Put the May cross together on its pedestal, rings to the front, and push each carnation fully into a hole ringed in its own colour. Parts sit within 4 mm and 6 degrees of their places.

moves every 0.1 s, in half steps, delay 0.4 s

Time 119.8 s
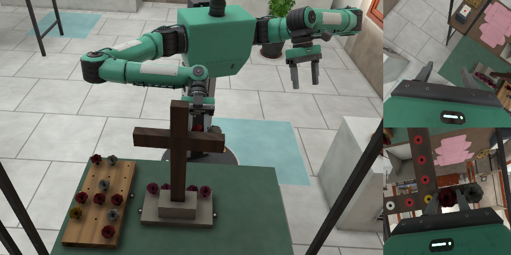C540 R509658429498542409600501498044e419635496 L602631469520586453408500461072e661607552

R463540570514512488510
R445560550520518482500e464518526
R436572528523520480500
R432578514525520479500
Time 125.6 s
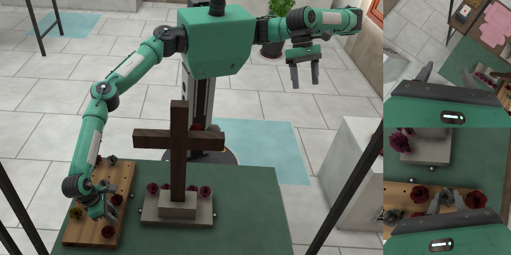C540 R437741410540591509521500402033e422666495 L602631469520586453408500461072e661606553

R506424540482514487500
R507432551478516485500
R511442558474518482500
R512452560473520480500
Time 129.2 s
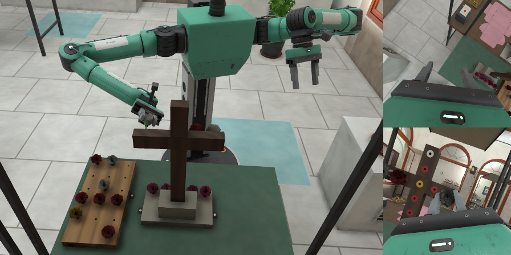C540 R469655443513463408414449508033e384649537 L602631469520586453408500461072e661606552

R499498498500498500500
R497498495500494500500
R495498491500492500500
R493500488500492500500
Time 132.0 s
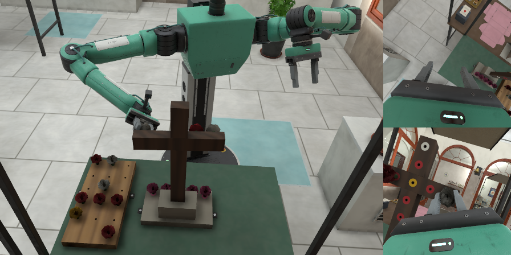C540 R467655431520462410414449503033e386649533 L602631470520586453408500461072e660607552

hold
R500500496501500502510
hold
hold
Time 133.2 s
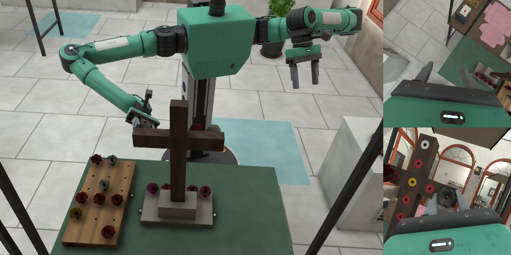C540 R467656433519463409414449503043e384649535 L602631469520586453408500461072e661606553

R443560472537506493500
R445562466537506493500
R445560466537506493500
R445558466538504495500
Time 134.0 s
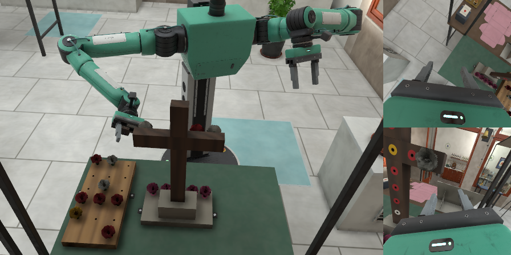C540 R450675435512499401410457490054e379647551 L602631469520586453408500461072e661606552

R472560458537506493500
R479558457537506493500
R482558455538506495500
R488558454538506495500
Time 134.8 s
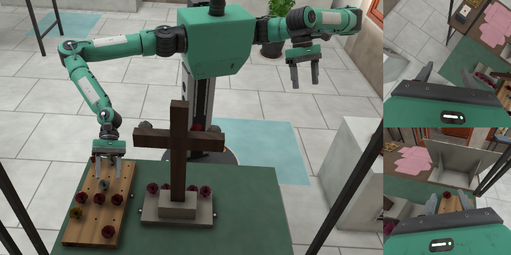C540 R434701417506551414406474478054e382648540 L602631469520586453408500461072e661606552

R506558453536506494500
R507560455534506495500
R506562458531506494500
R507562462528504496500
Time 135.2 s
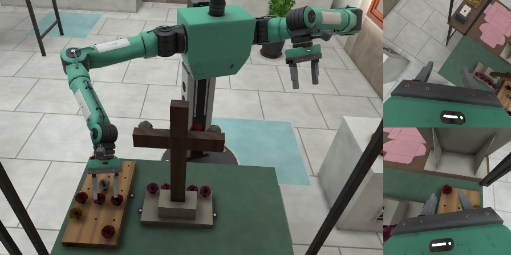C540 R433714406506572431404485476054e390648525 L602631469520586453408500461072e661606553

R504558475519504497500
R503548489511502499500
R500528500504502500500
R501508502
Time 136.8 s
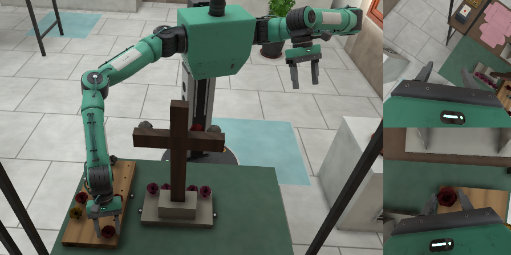C540 R435743392508591459402498479054e413658500 L602631469520586453408500461072e661606553

hold
R502494504
R502472504
R502448504498500501500
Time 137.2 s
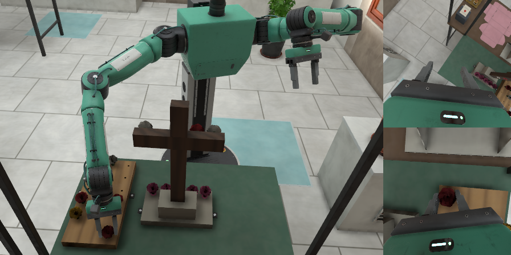C540 R434742392508591459402499479038e413658500 L602631469520586453408500461072e661606553

R502430504497500499492
R506422506496500500500
R510414510488500500500
R518412515481502499500e464464531
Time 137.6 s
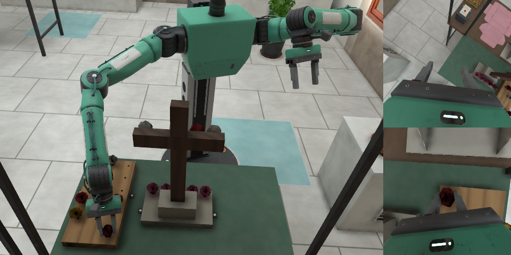C540 R434739392508591459402498479033e413657500 L602631469520586453408500461072e661606553

R521416522473504497500
R528422526468504495500
R531432531463504495500
R533438532461504496500
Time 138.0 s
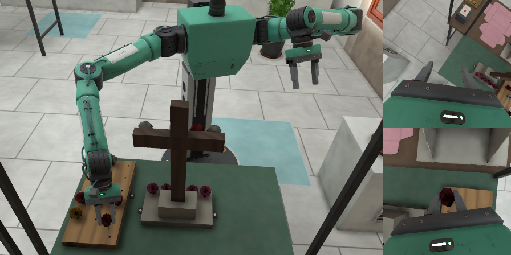C540 R436724393507588454402497479033e407652504 L602631469520586453408500461072e661606553

R534442534461504496500
R535442535461504496500
R535442540460504497500
R536442544460504497500
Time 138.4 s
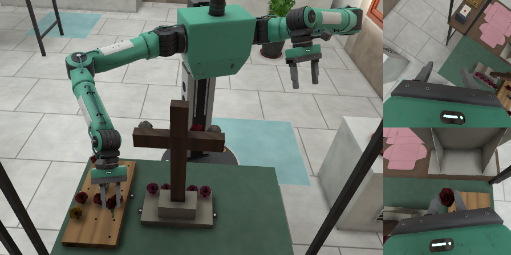C540 R441709398508574434402495483033e397647514 L602631469520586453408500461072e661606553

R538442548460504494500
R540440553460504494500
R542440559460504497500
R542438564460504497500
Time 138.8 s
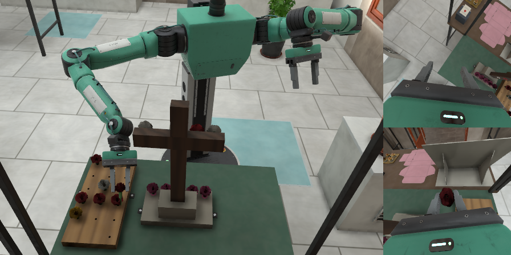C540 R448697405507553415401493488033e391648524 L602631469520586453408500461072e661606553

R542438568459504495500
R545438574459504495500
R549440581460504497500
R550440582460504497500
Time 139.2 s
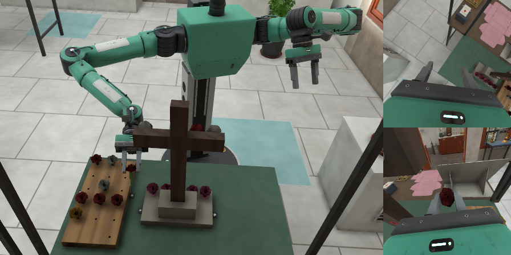C540 R457685416506526404401493492033e387649530 L602631469520586453408500461072e661606553

R550440582460506497500e514508472
R549442578461506496500
R545444566463504495500
R542450552466504496500
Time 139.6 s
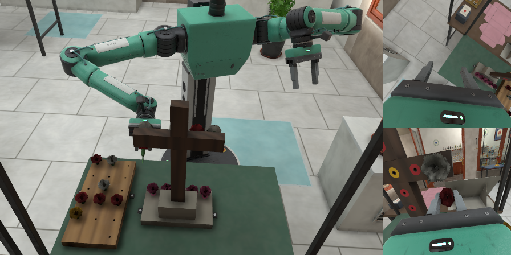C540 R466673432504498400400495497033e386651532 L602631469520586453408500461072e661606552

R538454523470504498500
R531462494474504498500
R519476472484502500500
R508490461
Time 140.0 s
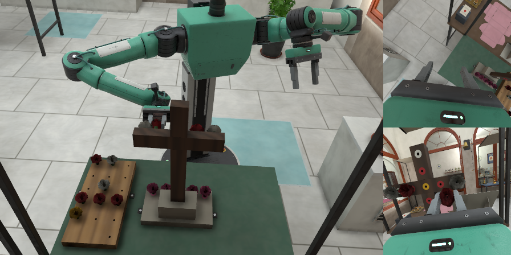C540 R476661446500471404400498501033e389653527 L602631469520586453408500461072e661606552

R502496474
hold
hold
hold
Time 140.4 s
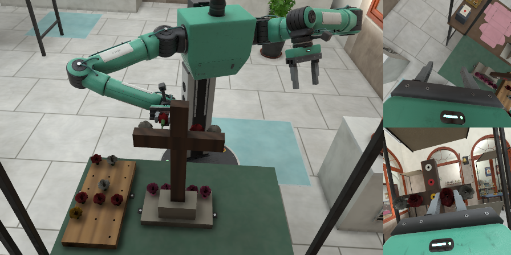C540 R481655444498457410400499503033e395656518 L602631469520586453408500461072e661606552

R503498501500502500500
R504500498500504500500
R504500500498506501500
R504498500498506501500
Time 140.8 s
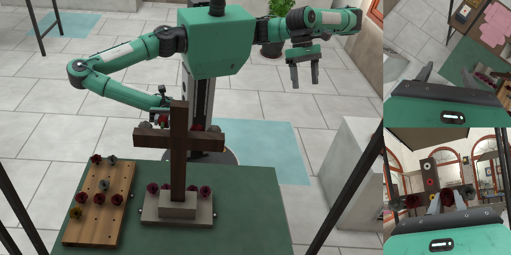C540 R481655442498457410400499503033e396656517 L602631469520586453408500461072e661606552

R503498494
R501498486
R499498482e507496492
R500498479e508492489
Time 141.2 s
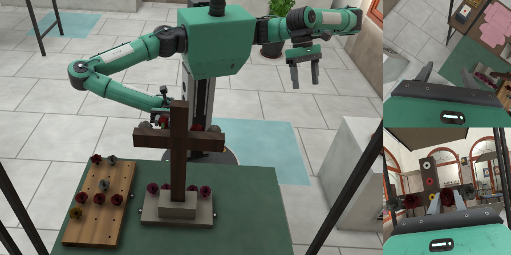C540 R481656441495457410400499506033e397657516 L602631469520586453408500461072e661606553

R500498479
R500498479
R500498484
R500498488
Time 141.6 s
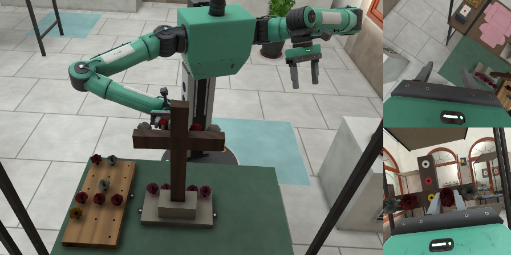C540 R481655438495456410400499507033e398657514 L602631469520586453408500461072e661606552

hold
hold
R500498487
R498498476
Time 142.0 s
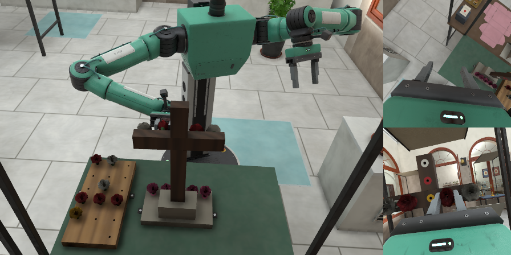C540 R481655435495456410400499507033e399656513 L602631469520586453408500461072e660606552

R500498470
R498498471
R497498479
R498498480
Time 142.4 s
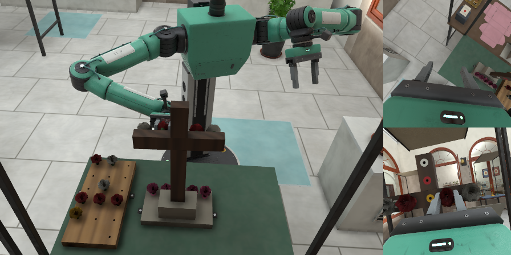C540 R481655434495456410400499507033e399656513 L602631469520586453408500461072e660607552

R500498491
R500498500
R500498500
hold
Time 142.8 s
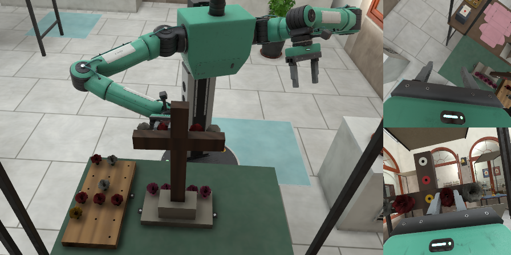C540 R481655432495456410400499506033e400656512 L602631470520586453408500461072e660607552

R499498498
hold
R498498496502500499511
hold
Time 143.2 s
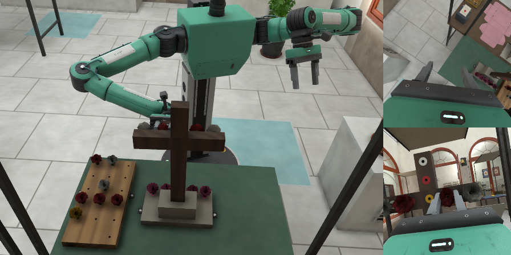C540 R481655432494456410400499507033e400656512 L602632469520586453408500461072e660607552

hold
R502496504
R501496511
R502496533
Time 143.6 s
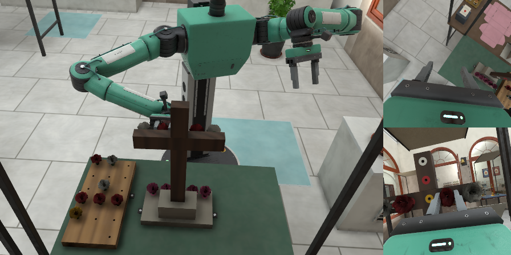C540 R481655432495457410400499506044e400656513 L602631469520586453408500461072e661607552

R502500554
R491514567509500500500
R475530562521500500510
R459546538530500500500
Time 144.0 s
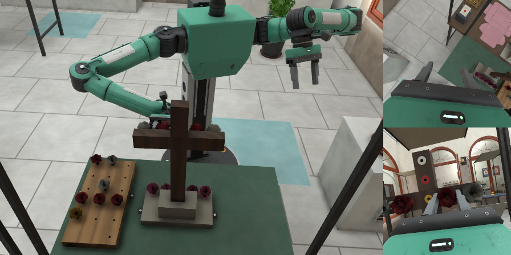C540 R481655433494457410400499507044e399656513 L602631469520586453408500461072e661606553

R449556512536500499500e463480552
R445562496538500498500e466474550
R444562490538500498500e469478551
R444562490538500498500
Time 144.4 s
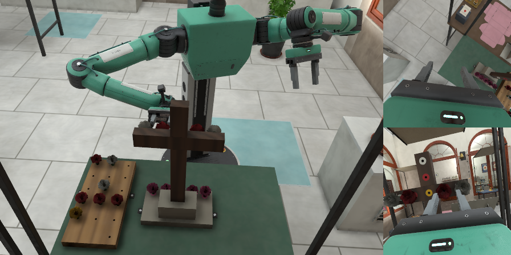C540 R477660444494466406400499506054e395656519 L602631469520586453408500461072e661606553

R443560488540500499500
R441560484540500499500
R440560483539500497500
R438560479538500498500
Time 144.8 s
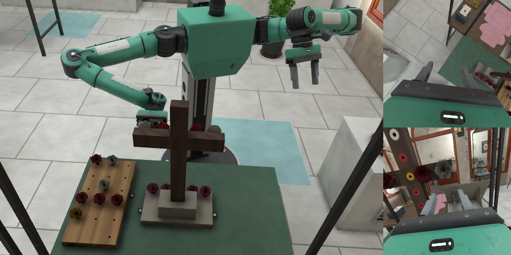C540 R466673443494492401400499506054e387652530 L602632469520586453408500461072e661606552

R436560475538500499500
R432560471540500499500
R431560469539500497500
R431560465538500498500
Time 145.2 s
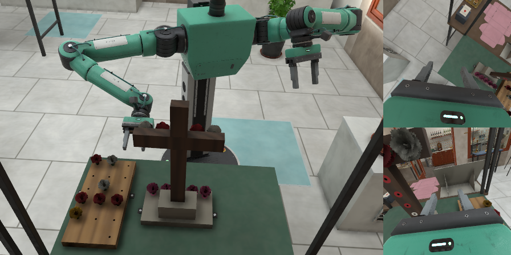C540 R453686439494520402400499506054e382649541 L602631469520586453408500461072e661606553

R429560461538500499500
R427558458540500499500
R424560457539500497500
R426558456538500498500
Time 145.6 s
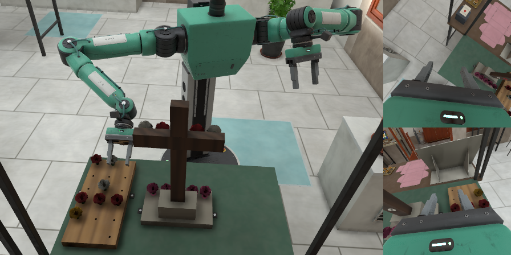C540 R438700432494547412400498506054e380647546 L602631469520586453408500461072e661606552

R429558457536500499500
R431558460536500499500
R434558463534500500500e532510433
R442558465530500500500e537512434
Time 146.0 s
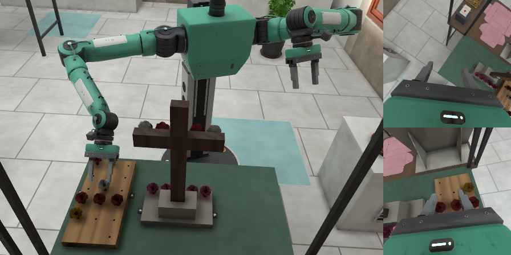C540 R422713423495570428400499505054e382648542 L602631469520586453408500461072e661606553

R451554470525500500500
R466556484518500499500
R482546492509500500500
R492528498
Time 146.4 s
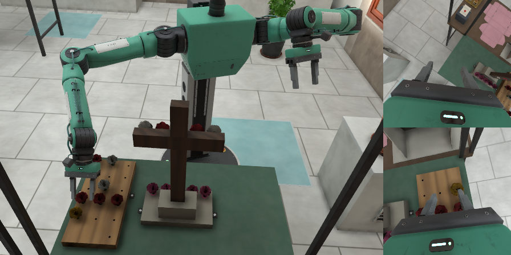C540 R408726414496585448400498505054e387651531 L602631469520586453408500461072e661606553

hold
R502496504
hold
R502498504
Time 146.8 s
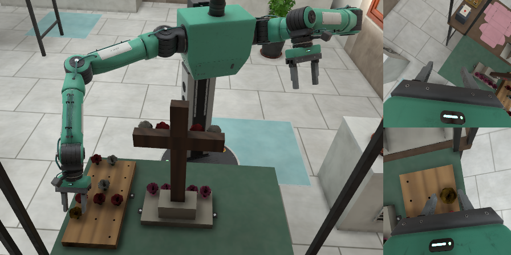C540 R401737410497591458400499504054e393654521 L602631469520586453408500461072e661606553

R501508502
R501518502
R502522504501500502500
R500520504
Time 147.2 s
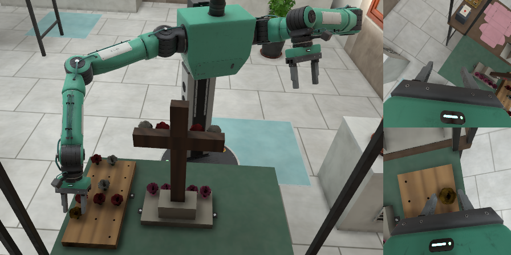C540 R401737410497591458400498504054e393655521 L602631469520586453408500461072e661606553

R502512504
hold
hold
R501496502500500500472
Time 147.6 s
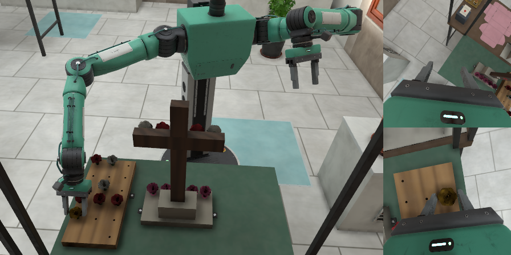C540 R401741410496591458400498504054e394656520 L602631469520586453408500461072e661606553

hold
hold
R502496504
R502492504
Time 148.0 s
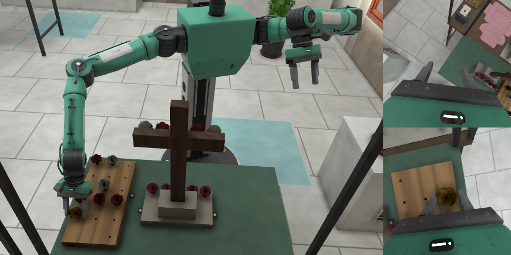C540 R401743411496591458400498504054e394656519 L602631469520586453408500461072e661606553

R502472504
R502450504
R509434504497500499493
R519428506493500499504
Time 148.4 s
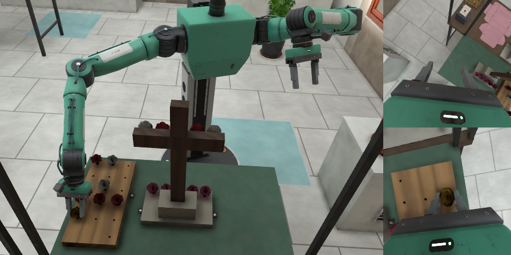C540 R401743410496591458400498504033e394656519 L602631469520586453408500461072e661606553

R539426508487500500500
R555428513480500502500
R572428515476500502500
R580430518473498501500
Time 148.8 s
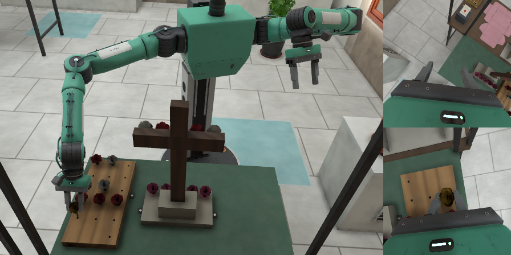C540 R402733411496590457400498505033e392654522 L602631469520586453408500461072e661606553

R587432518470498500500
R590432519468498499500
R591434521468500499500
R589432522468500499500
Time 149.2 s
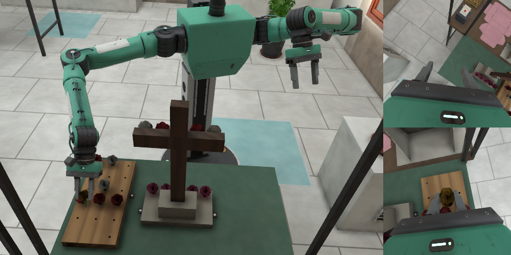C540 R414718413495583445400498505033e388651529 L602631469520586453408500461072e661606553

R590432524469498501500
R591432525467498502500e502496487
R591432528464500501500
R588430532463500500500
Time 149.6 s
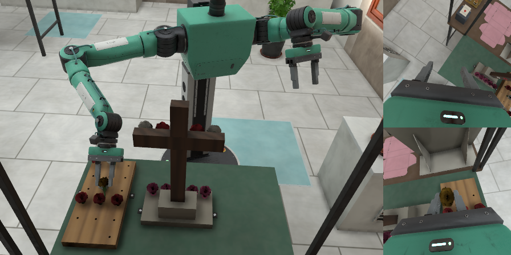C540 R433705416495568427400498505033e385649533 L602631469520586453408500461072e661606553

R586434537462498501500
R583434539462498501500
R579436544462500501500
R572440547460500501500
